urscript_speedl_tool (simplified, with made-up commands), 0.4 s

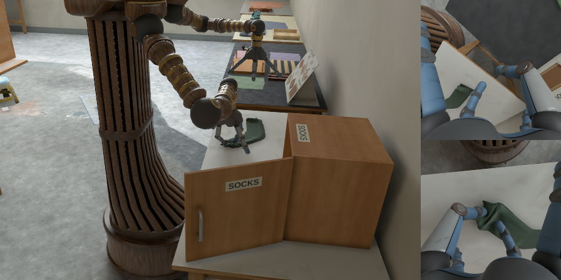R 108 835 1589, 6 100 4, 84 -7 53, 32, tips 0 -26 178, 146 0 157, 0 26 179, -142 0 161. L 268 676 2108, 0 100 0, 18 0 98, 40, tips 0 30 179, 146 0 158, 0 -29 179, -145 0 158. Base. Camera 1655, 1 46 89, 100 -2 0

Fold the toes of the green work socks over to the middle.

right: speedl(in_tool([-0.002, 0.013, -0.001, 0.00, 0.00, 0.00]), a=5)
right: rq_move(227)
right: set_thumb([0.000, 0.010, 0.002])
right: set_index([0.000, 0.000, 0.000])
right: set_middle([0.000, -0.013, 0.002])
right: set_ring([0.000, 0.000, 0.000])
left: speedl(in_tool([0.000, 0.000, 0.000, 0.00, 0.00, 0.00]), a=5)
left: rq_move(203)
left: set_thumb([0.000, 0.000, 0.000])
left: set_index([0.000, 0.000, 0.000])
left: set_middle([0.000, 0.000, 0.000])
left: set_ring([0.000, 0.000, 0.000])
set_base([0.000, 0.000, 0.000])
